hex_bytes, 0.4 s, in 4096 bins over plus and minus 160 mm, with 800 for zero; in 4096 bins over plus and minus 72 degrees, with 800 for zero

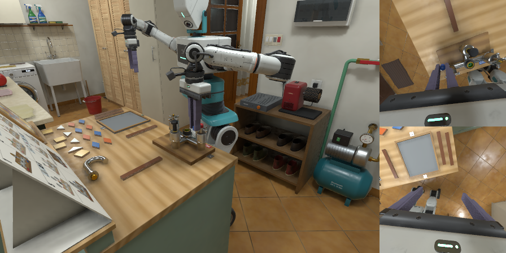R -338 221 1311, 0 100 0, -39 0 92, 128. L 13 335 721, 0 100 -1, -54 1 84, 17. Base. Camera 481, -1 42 91, 100 2 0

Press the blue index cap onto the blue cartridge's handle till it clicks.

8008008008008008000007A9C5578D800800800EC7800800800
